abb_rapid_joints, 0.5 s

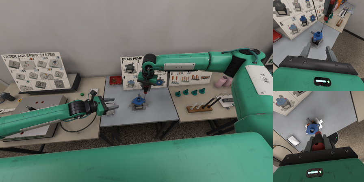R joints 86 34 -99 108 -97 80 98, 536 -109 1101, 1 1 -100, -40 -92 -1, 33. L joints 53 62 -89 127 -140 17 20, 461 103 1070, 38 -78 -50, -89 -45 2, 55. Torso joints 838. Base. Head -5 53. Camera 130 -6 1621, 60 -6 -80, -9 -100 0
T_ROB_R: MoveAbsJ [86.2,34.0,-98.5,107.6,-96.8,80.3,97.8], vmax, fine, tool0;
T_ROB_R: g_MoveTo 32.7;
T_ROB_L: MoveAbsJ [53.2,61.6,-88.9,127.2,-140.4,16.9,19.9], vmax, fine, tool0;
T_ROB_L: g_MoveTo 55.1;
Set_torso [837.8];
Set_base [0.0,0.0,0.0];
Set_head [-5.4,52.7];

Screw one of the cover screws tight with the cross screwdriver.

T_ROB_R: MoveAbsJ [87.5,34.4,-100.3,107.7,-96.2,78.7,34.5], vmax, fine, tool0;
T_ROB_R: g_MoveTo 0.0;
T_ROB_L: MoveAbsJ [53.1,61.6,-88.9,127.1,-140.5,16.9,19.9], vmax, fine, tool0;
Set_torso [838.7];
Set_base [0.2,-0.2,0.0];
Set_head [-5.5,52.6];
